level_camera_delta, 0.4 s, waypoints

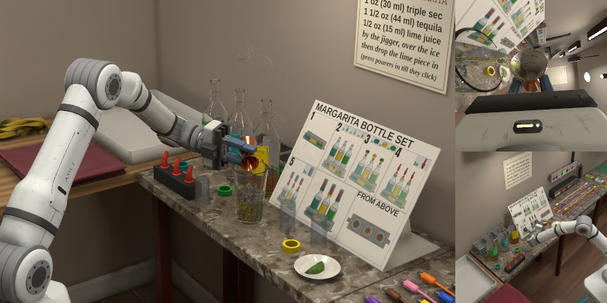R 53 664 1577, 85 10 -52, 2 -99 -16, 30. Base. Camera 865, 0 38 92, 100 0 0

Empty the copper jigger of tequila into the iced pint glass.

R500487505472499498498
